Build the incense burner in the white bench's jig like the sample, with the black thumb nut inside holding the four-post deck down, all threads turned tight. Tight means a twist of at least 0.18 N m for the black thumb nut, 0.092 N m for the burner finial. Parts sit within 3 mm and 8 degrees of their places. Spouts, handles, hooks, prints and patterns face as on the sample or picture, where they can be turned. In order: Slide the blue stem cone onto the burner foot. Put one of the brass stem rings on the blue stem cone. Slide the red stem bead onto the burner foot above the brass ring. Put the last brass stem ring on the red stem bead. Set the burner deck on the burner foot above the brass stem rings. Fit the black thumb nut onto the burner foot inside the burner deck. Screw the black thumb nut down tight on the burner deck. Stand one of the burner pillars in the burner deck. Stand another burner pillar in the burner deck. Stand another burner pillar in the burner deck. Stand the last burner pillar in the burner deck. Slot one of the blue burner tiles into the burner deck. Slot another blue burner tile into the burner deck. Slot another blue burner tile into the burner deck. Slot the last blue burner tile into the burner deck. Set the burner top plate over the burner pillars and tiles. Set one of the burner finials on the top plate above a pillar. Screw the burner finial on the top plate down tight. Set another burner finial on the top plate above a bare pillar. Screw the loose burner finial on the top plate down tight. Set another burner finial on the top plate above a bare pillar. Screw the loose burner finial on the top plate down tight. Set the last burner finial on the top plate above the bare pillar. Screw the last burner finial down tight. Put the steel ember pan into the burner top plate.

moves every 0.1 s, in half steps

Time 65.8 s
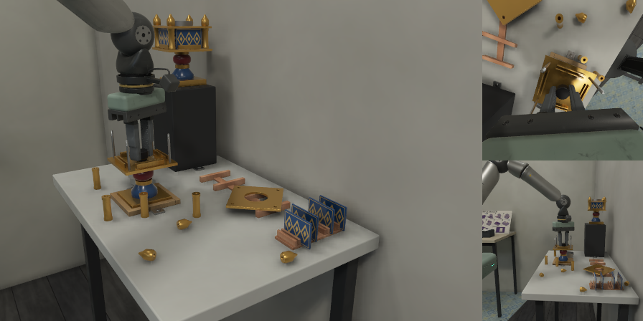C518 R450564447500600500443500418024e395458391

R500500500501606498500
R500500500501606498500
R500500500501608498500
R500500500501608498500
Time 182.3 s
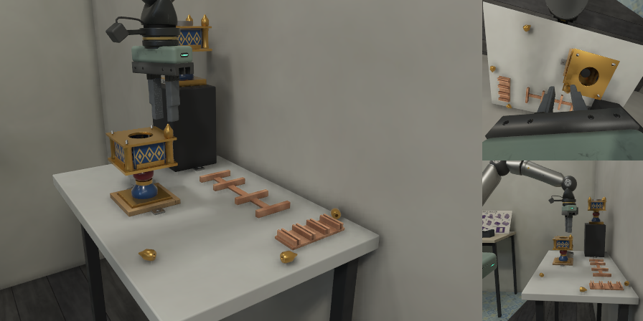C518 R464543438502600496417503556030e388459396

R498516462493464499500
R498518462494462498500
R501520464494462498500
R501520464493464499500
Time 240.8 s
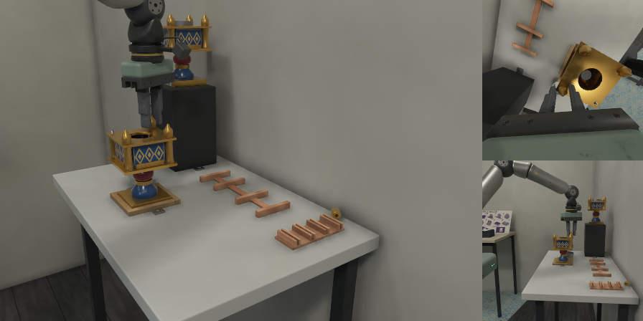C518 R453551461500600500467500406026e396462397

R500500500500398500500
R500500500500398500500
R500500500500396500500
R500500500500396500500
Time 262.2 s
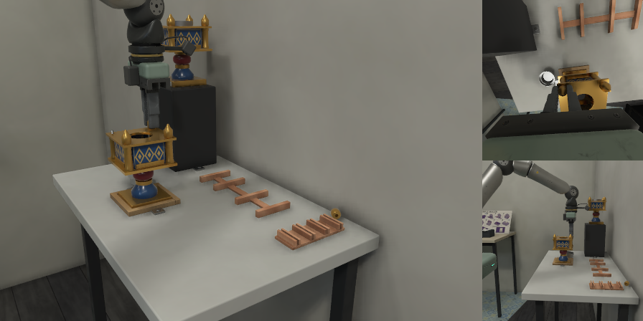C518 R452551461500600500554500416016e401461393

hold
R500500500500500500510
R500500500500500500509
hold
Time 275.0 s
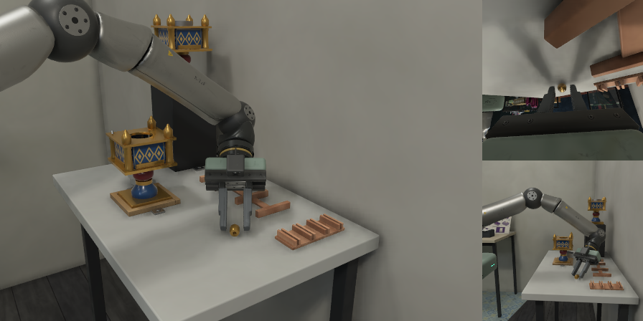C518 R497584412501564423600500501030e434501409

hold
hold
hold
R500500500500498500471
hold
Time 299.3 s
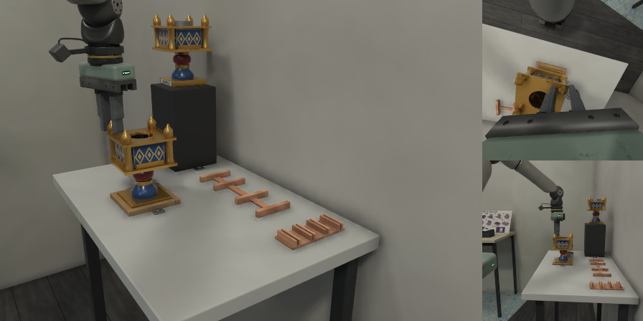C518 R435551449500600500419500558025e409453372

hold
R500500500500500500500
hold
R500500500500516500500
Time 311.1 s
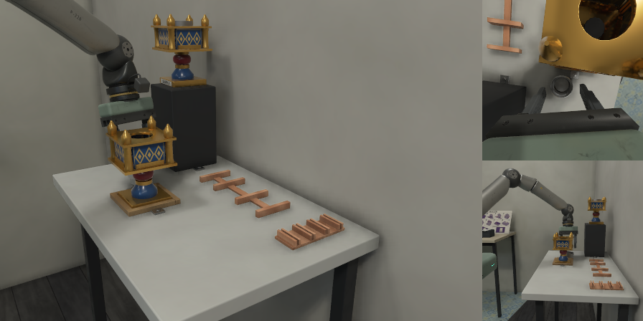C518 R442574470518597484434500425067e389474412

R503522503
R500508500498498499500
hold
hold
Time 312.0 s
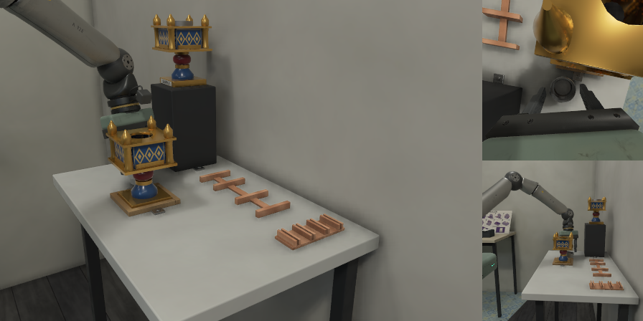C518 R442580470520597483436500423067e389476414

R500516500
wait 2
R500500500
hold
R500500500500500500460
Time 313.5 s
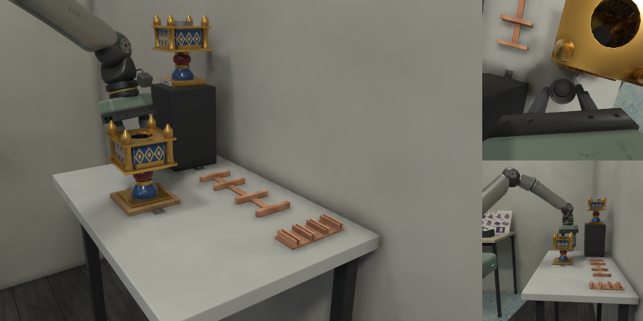C518 R442568471521597485443500418053e388471410

R504404493500478500500
R505402488500478500500
R507402482500478500500
R510408472500480500500
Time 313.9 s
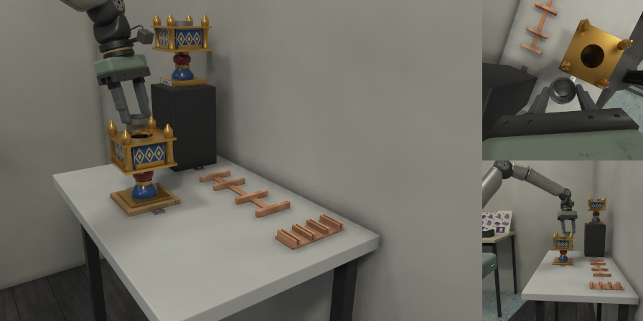C518 R443547468523597489458500409053e388462399

R514420457500480500500
R520448438500478500500
R524482421498478499500
R524520424498480499500
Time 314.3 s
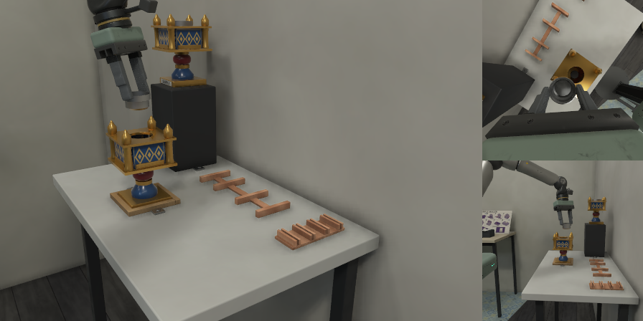C518 R448535455525596493473500404053e388453385

R517544442499482502500
R510548469499486502500
R505538488500492500500
R501520498
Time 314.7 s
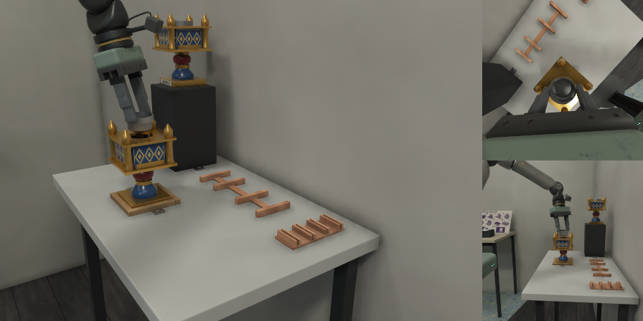C518 R450544447526597496483500401053e389451381

R500506500
hold
hold
R500506500
R500510500
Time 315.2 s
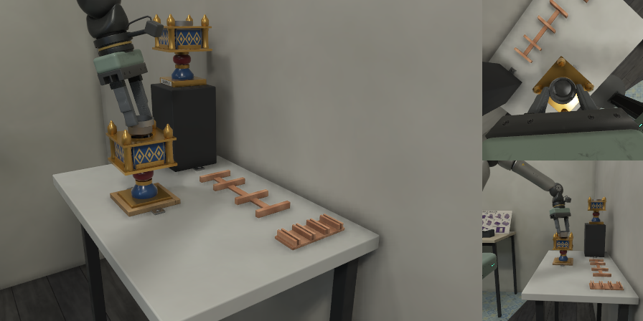C518 R450546447526597496483500401053e389451381

R500512500
R500510500
R500506500
R500502500
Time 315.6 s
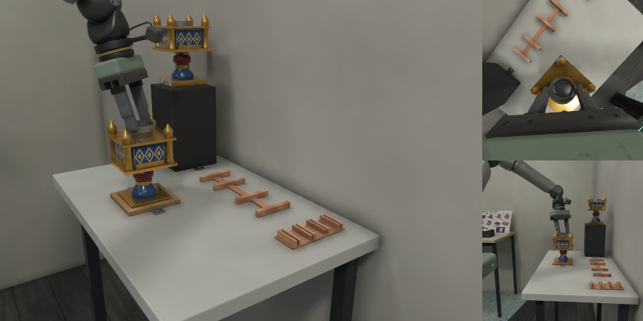C518 R450548447526597496483500401053e389452382

hold
hold
R500506500
R500512500
R500514500
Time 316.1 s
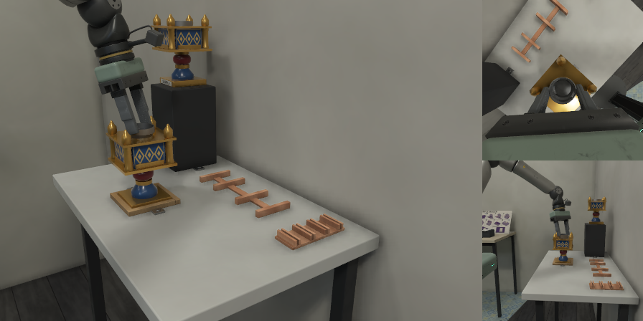C518 R450550447526597496483500401053e389452383

R500512500
hold
R500502500
hold
hold
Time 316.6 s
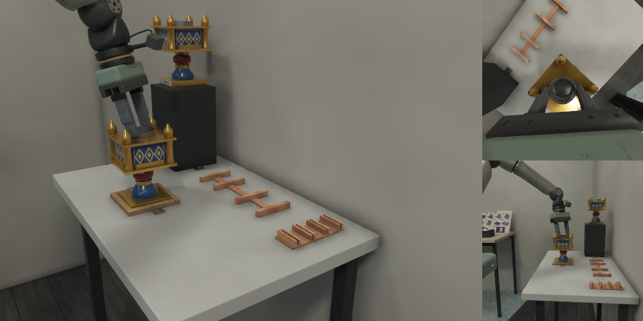C518 R450551447526597496483500401053e389452383

R500500500500500500510
hold
hold
hold
R500490500
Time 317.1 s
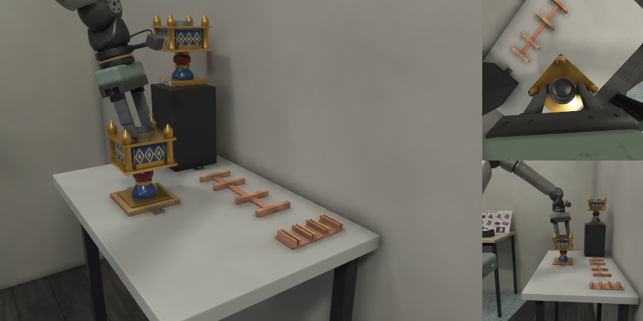C518 R450551447526597496483500401063e389452383

R498470499
R493446489
R483428473
R472424459
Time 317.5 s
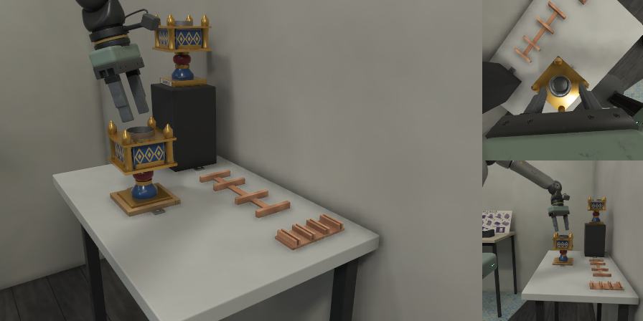C518 R449540444526597496483500401063e387449377

R462432445
R464450447
R472470459
R483488476
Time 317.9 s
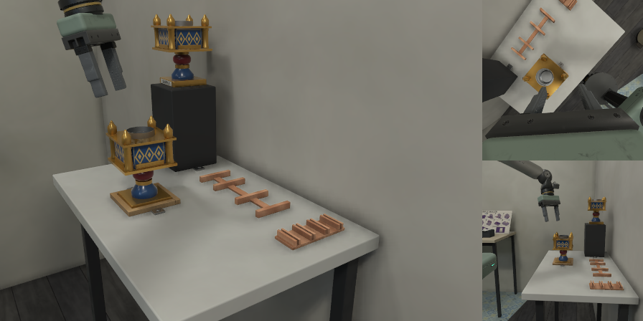C518 R441529433526597496483501401063e383444361

hold
hold
hold
R500500500
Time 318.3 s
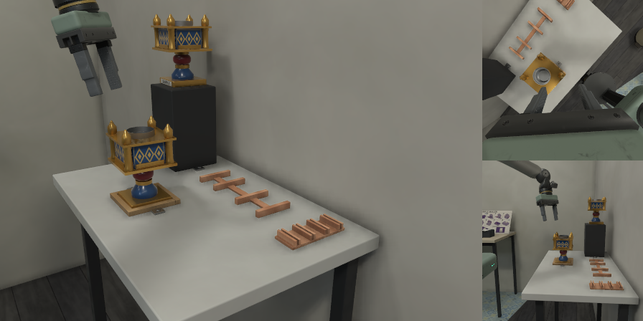C518 R440528432526597496483500401063e383444360

hold
hold
hold
hold
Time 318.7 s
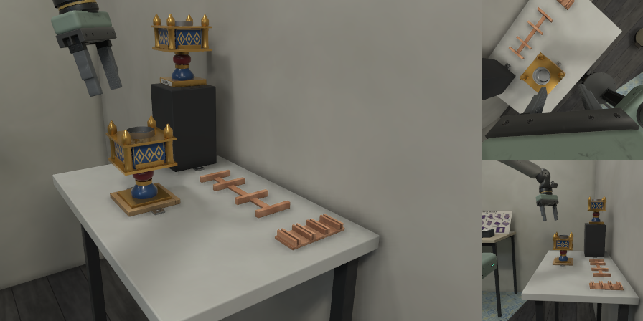C518 R440528432526597496483500401063e383444360

hold
hold
hold
hold
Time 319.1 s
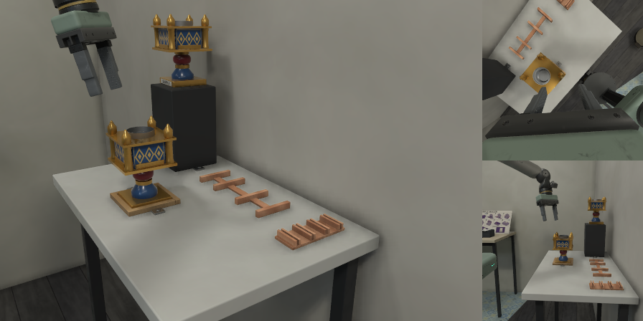C518 R440528432526597496483500401063e383444360

done
